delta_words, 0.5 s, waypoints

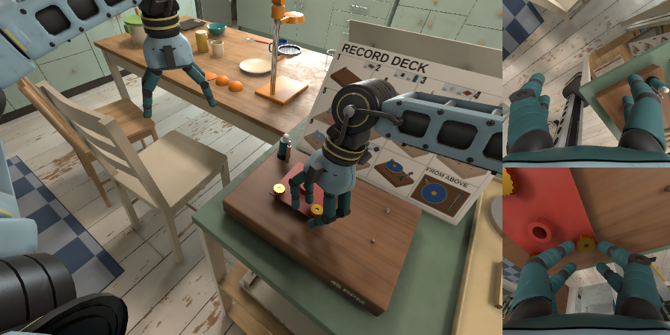R 117 401 275, -18 98 -11, 51 0 -86, 32, tips 19 -24 131, 19 24 131, -19 24 131, -19 -24 131. L -151 276 459, -1 100 0, 95 1 32, 112, tips 19 66 131, 19 -66 131, -19 -66 131, -19 66 131. Base. Camera 490, 0 72 70, 100 0 0

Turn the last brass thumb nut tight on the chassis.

R right 17 near 8 ccw 68 close 1t500500500i500500500m500499500r500500500 L right 0 tipaway 0i500500500 B500500500
